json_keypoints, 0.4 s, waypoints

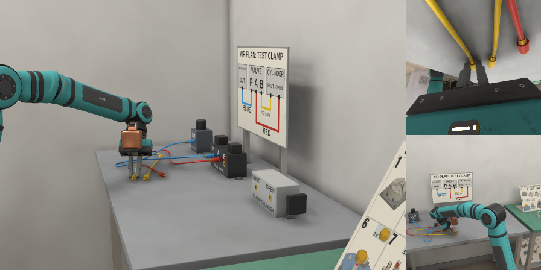R 675 140 18, -30 -46 -83, 84 -54 -1, 14. Camera 48 -1340 461, 51 84 -19, 85 -52 -2
{"arm": {"points": [711.6, 196.2, 117.6, 660.6, 149.7, 17.9, 689.5, 131.1, 17.8]}}

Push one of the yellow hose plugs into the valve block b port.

{"arm": {"points": [727.5, 171.2, 178.6, 695.3, 122.7, 73.2, 713.6, 114.8, 73.1]}}
